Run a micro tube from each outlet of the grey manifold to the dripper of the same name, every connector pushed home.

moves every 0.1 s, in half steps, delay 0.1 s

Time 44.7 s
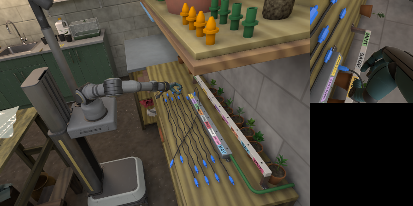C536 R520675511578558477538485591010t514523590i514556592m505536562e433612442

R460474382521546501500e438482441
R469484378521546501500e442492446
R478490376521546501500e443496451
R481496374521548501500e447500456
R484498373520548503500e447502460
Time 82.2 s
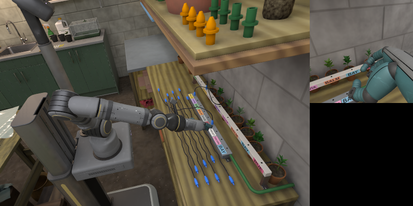C536 R532638393547564560582494442011t515523590i514556592m506537562e416581371

hold
R503498502500498500500
R506494509501496498500
R511488521503494495500
R519480535505490491500
R524472552506486490500
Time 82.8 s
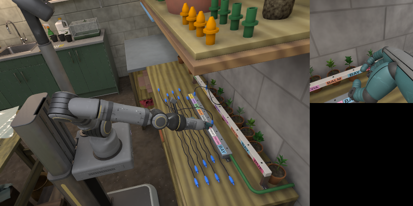C536 R533637394547563562583494444011t515523590i514556592m506537562e416582370

R528462569508480486500
R529456586510474483500e535508493
R527450606513470482500e543508496
R522448624515462483500e549508500
R514446642517456484500
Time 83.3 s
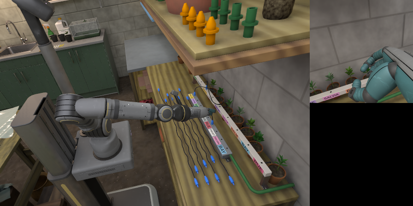C536 R538629408543555571589488455011t515523590i514556592m506537562e422583368

R501448658519450488500e563514501
R486450672520444491500e570516505
R471458681518438497500e575518511
R452468689515434502500e580520519
R435484690510430511500e584522528
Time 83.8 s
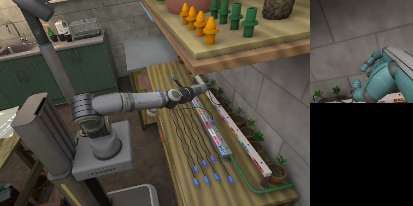C536 R538619440519543588598484486011t515523590i514556592m506537562e435586369

R417498688503430518500e586522536
R405516681493430524500e586522548
R394534672483434527500e585524560
R390550660473440528500e581524571
R391566647463448526500e575524581
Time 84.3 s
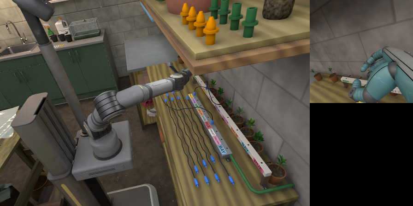C536 R520618478471540587594496533011t515523590i514556592m506537562e452590377

R396576635455458524500e567524593
R404584622446468519500e558524601
R415588612443480512500e547526606
R426588605442490502500e537524612
R439586599445502494500e527524613
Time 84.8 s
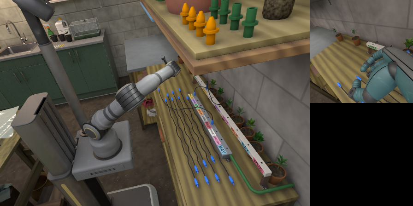C536 R499634505441555559579525556011t515523590i514556592m506537562e466595394

R451578595450512486500e514522614
R461568591457520478500e504522613
R468554591467524473500e494522609
R473538589477528469500e487520602
R475526586486530466500e479518595
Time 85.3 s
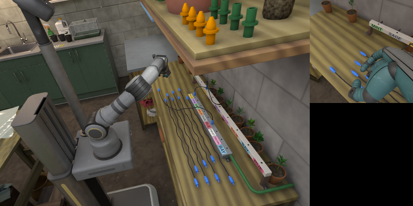C536 R489650524448576540584536541011t515523590i514556592m506537562e469600417

R478512582493530465500e474516588
R477502580500528465500e470516580
R478492574508526467500e470514571
R476486565512524470500e470514561
R477484556514520473500e471512550
